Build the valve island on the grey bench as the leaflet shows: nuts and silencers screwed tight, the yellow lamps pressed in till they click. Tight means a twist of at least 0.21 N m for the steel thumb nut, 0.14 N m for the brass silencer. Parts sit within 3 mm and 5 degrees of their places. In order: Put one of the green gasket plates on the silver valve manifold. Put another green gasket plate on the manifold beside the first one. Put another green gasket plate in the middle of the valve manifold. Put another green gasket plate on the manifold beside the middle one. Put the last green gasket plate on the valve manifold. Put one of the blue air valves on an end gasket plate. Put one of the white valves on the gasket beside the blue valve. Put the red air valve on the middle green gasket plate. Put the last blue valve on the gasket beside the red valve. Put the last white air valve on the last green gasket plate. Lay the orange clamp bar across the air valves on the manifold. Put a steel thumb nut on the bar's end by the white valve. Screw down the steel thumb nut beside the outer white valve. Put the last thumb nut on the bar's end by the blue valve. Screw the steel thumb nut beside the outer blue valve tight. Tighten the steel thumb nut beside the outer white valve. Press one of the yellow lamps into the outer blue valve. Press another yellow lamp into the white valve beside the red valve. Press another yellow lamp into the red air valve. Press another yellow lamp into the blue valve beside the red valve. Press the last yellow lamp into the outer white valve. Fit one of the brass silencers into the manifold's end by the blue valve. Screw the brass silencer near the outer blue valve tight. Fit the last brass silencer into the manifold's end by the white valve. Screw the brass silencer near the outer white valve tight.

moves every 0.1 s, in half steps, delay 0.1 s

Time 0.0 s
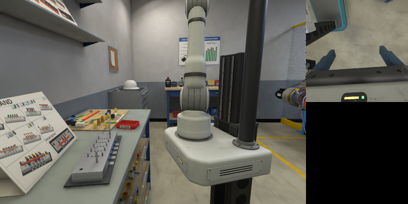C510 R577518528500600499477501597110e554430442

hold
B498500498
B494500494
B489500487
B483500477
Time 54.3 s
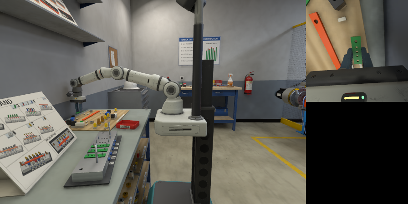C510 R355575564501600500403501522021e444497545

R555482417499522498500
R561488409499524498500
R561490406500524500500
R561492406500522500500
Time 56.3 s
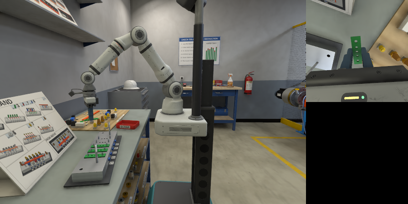C510 R417564468500600500453500588021e483447499

R560492408500522500500
R558492409499524498500
R557494407499524498500
R559496406499524498500
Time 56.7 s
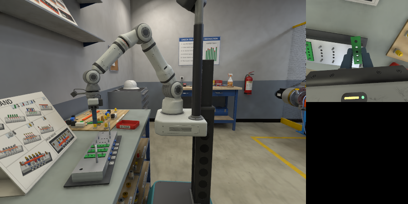C510 R429563450500600501467499594021e490446491

R558502409499522498500
R552518417500520500500
R544532429500518500500
R529538454499512498500
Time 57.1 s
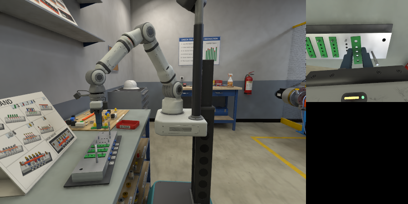C510 R443564428500600501486499599021e494448481

R513536481497506500500
R503522497
hold
hold
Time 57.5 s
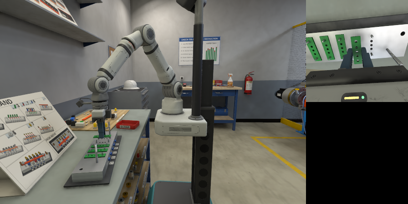C510 R447571422500600500492500600021e494451476

hold
R497510500
R497518500
R497520500
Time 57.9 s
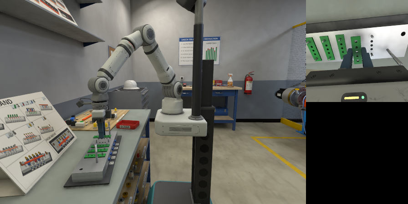C510 R446572422500600500491500600021e493452476

R500518500
R500520500
R500520500
R500514500
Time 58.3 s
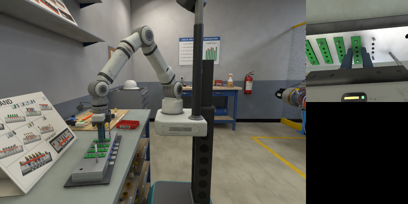C510 R446576422500600500491500600021e492454474

hold
hold
R500502500500500500515
R500502500500500500509
hold
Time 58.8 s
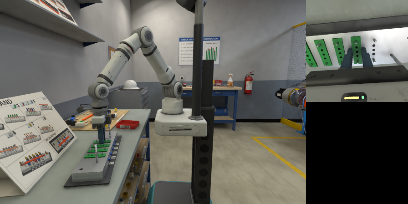C510 R446578422500600500491500600021e491455473

hold
hold
hold
R500490503
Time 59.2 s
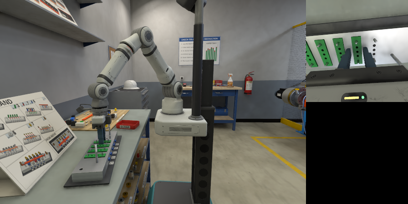C510 R446578422500600500491500600029e491455473

R497466505
R483454526500508500503
R462462557500520500500
R445478580500528500495
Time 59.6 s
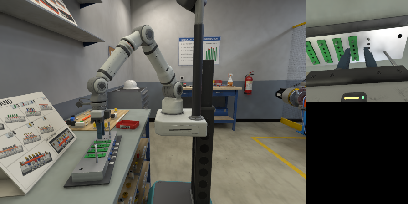C510 R445572424500600500494500600033e493452477

R437492589500530500500
R439500591502530499500
R439502591502530499500
R437502592501530502500
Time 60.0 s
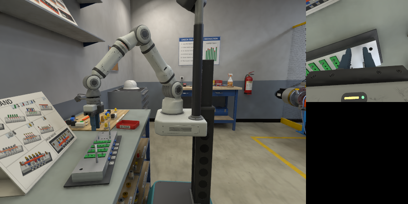C510 R430569445501600500518500598028e488449486

R437500592501532502500
R439500591500532500500
R439502591500530500500
R437502592501530502500
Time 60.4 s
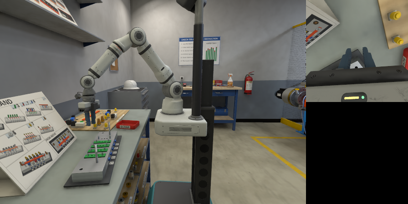C510 R417569465501600500541500591028e481450496

R437502592501530502500
R436500591500530500500
R437502589500532500500
R439502591501532502500
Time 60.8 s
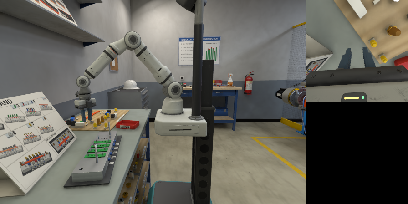C510 R403570485501600499560500580028e474453505

R439500591503530500500
R437500592502530499500
R436502591500530500500
R439502588501530502500
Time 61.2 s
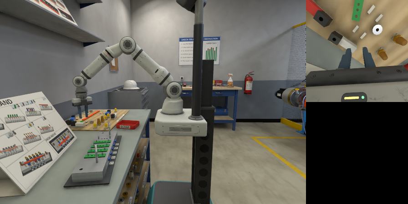C510 R389570505501600500577499564028e466458514

R443500584501528502500
R453500568500524500500
R466500549500516500500
R481500527501510502500
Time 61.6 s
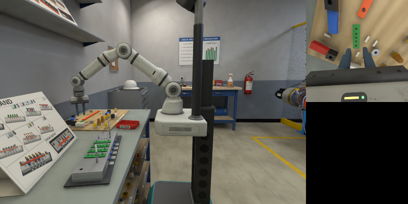C510 R378570521501600500588499547028e459465523

R494500511
hold
hold
R498526507500504500504
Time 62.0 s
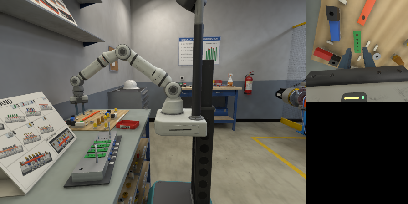C510 R376571523501600500589499545028e458467524

R496550514500508500500
R495562515500508500500
R496556511500506500500
R498542504
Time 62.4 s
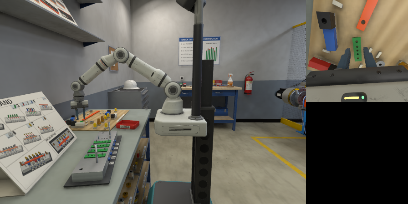C510 R375581526501600500591499541032e455471525

R498526501
R500512500
hold
hold
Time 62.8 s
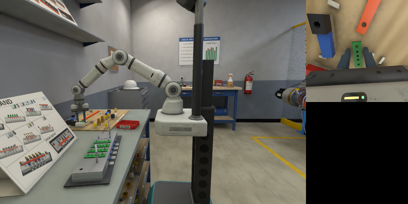C510 R375585526501600500592499540032e452474526

R502504499500500500478
hold
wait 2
R500504500
hold
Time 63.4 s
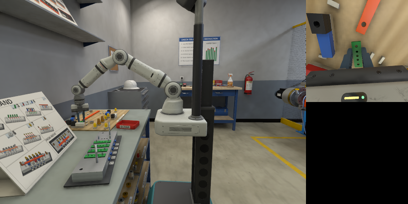C510 R375585526500600500592499540021e453474526

R500502500
R500494500
R500482500
R500468500
R501462502
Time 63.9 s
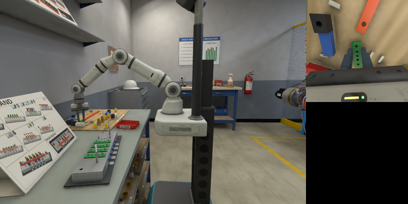C510 R375583526501600500592499540021e453473526

R500466500
R500470500
R500482500
hold
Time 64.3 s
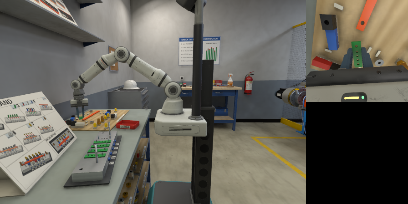C510 R375576526501600500592499540021e455470526

hold
R511480485500494500500
R525460465500488500500
R544458441500478500500
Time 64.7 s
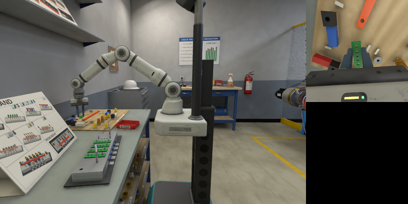C510 R376573524501600500590499543021e457468525

R558470423500470500500
R562476413500468500500
R564476409500466500500
R565478411499466498500
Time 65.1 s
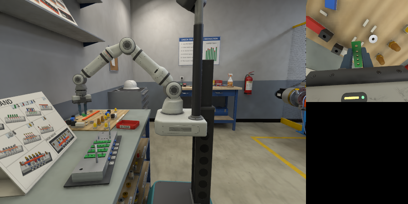C510 R388567507500600501579500561021e466458518

R564480412499466498500
R564480412499466498500
R563480411500466500500
R563480411500466500500
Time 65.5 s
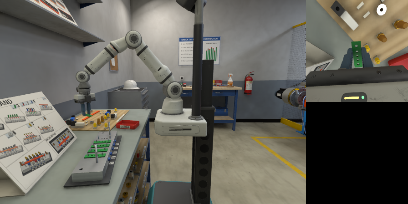C510 R402562488500600500561500579021e475450509

R564480412499466498500
R564480412499466498500
R564480412499466498500
R563480411500466500500
